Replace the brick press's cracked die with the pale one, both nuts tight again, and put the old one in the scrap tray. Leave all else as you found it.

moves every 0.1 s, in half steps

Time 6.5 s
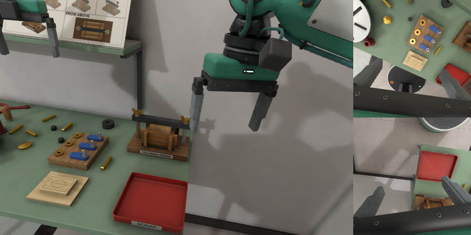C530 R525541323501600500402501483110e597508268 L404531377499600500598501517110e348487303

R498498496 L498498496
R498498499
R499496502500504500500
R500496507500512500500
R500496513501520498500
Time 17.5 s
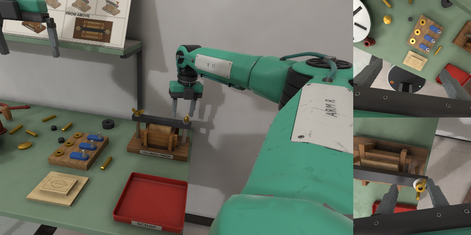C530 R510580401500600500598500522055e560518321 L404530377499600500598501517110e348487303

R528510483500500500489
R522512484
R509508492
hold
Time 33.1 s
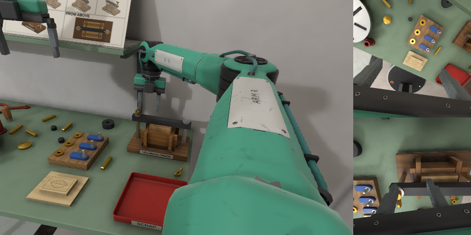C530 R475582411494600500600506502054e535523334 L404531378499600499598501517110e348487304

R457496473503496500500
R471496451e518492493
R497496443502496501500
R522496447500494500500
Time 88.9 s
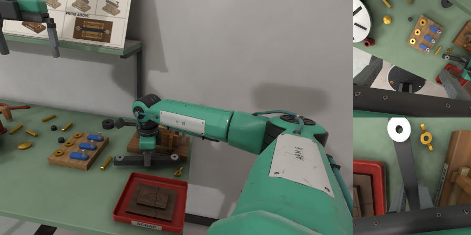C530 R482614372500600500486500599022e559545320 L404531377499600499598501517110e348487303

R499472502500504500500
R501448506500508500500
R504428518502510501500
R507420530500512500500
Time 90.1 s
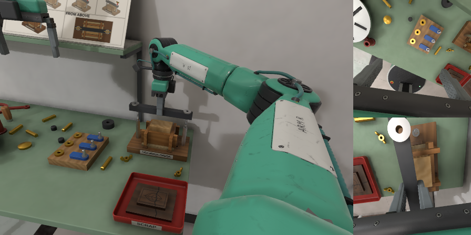C530 R490577399500600499511501599022e552530326 L404531377499600500598501517110e348487303

R511508536501506498500
R505522514
R500518500
hold
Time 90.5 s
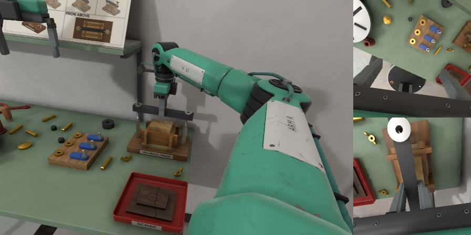C530 R491580402500600500513500599022e549531328 L404531377499600499598501517110e348487303

R498496496
R497496498500502500500
hold
hold
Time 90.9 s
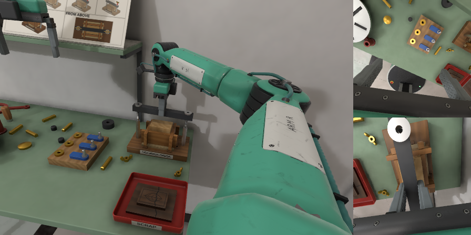C530 R491581402500600499514501599022e549531328 L404531377499600499598501517110e348487303

R497496498
R494496498501498498500
R494500498
R497508498
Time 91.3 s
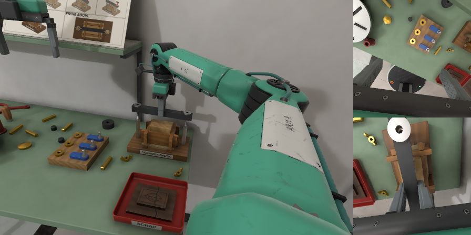C530 R490581403500600500513500599022e548531328 L404531377499600499598501517110e348487303

R501514498
R504514501
R504514501
R503512500
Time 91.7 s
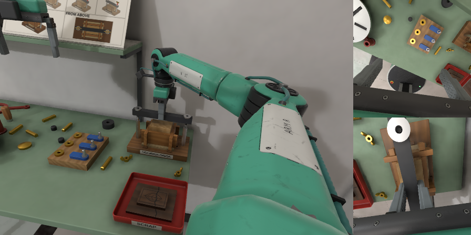C530 R491585403500600500512500599022e548533328 L404530377499600500598501517110e348487303

R501508498
hold
hold
hold
R500498497
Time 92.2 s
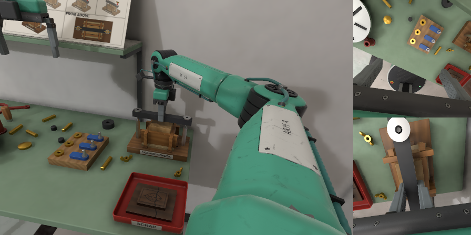C530 R491586403500600500512500599022e549534328 L404531377499600499598501517110e348487303

R496500495500500500500
R496504495
R498504496
R500504497
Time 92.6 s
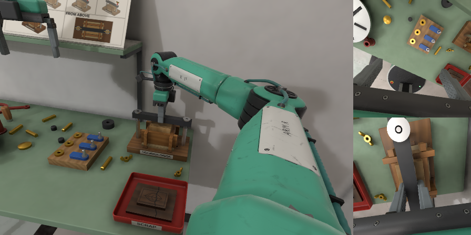C530 R490588402500600500512500599022e549534328 L404531378499600499598501517110e348487303

R500502497
R498500496
R496502495
R495508496
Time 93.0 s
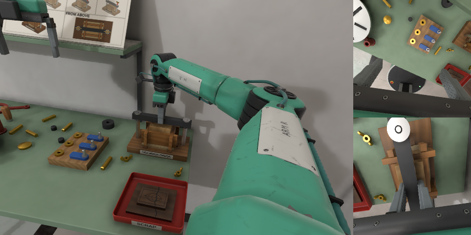C530 R490589402500600500512500599022e549535328 L404531377499600500598501517110e348487303

R498510499
R500504497
hold
hold
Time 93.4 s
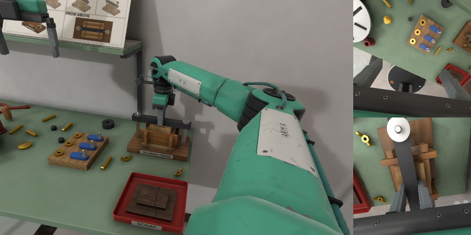C530 R490591402500600500512500599022e549536328 L404531377499600500598501517110e348487303

hold
R500500497500500500514
hold
R498500499
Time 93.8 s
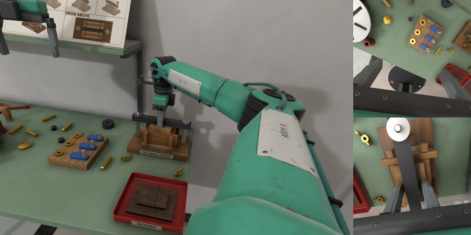C530 R490591402500600500512500599036e549536328 L404531377499600499598501517110e348487303

hold
R497486498500500500504
R498464496e494480505
R494448491502496501500
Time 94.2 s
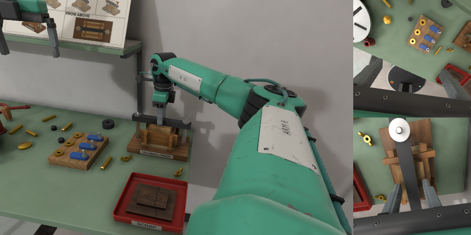C530 R490587402500600500512500599040e549534328 L404531377499600499598501517110e348487303

R484448481500490500500
R465464464500484500500
R443488443500476500500
R433516436500472500500
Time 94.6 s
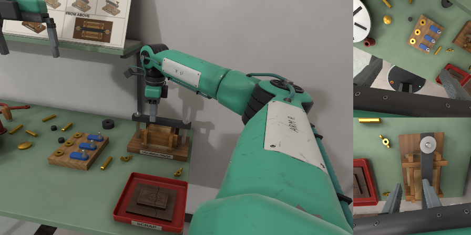C530 R482582393500600500498500600040e550531327 L404531377499600499598501517110e348487303

R431542439500470500500
R432560447498470499500
R435570454498470499500
R441576459500470500500
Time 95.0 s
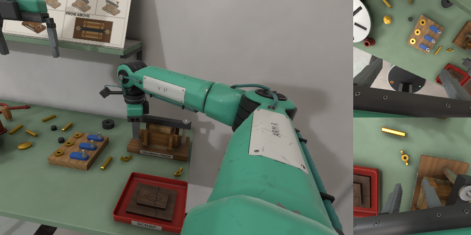C530 R468595383501600500476500597040e546537329 L404531377499600499598501517110e348487303

R447578463500470500500
R463572473500476500500
R481562486500486500500
R494540495499494502500
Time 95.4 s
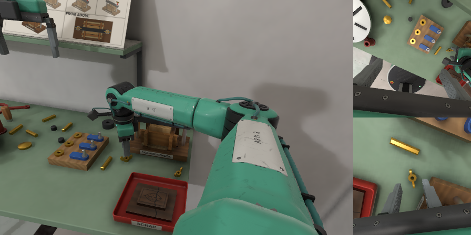C530 R461610378501600500462500592040e542544330 L404531377499600500598501517110e348487303

R500516497
R500500497502500501500
hold
hold
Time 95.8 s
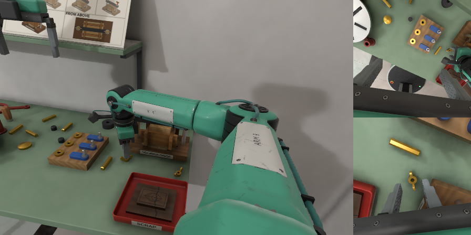C530 R461611378500600500461500592040e542545330 L404531377499600500598501517110e348487303

R501512498
R501526498500498500500
R500534497
R498532499
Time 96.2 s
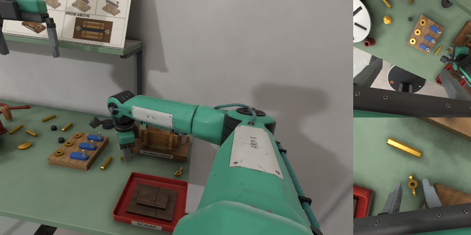C530 R461617378500600500461500592040e541547329 L404531377499600500598501517110e348487303

R500522500
R500512497
hold
hold
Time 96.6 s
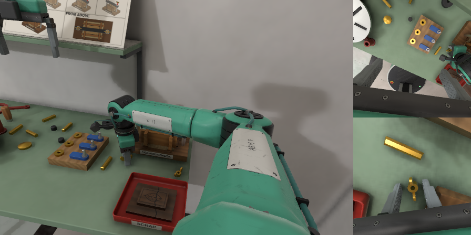C530 R461620378500600500461500592040e541549329 L404531377499600500598501517110e348487303

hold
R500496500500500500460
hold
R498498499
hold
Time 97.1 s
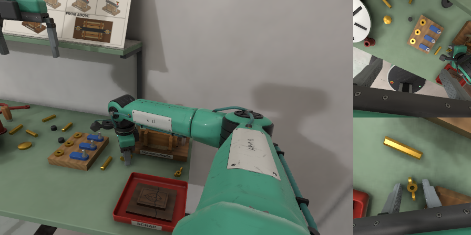C530 R461620378500600500461500592040e541549329 L404531377499600500598501517110e348487303

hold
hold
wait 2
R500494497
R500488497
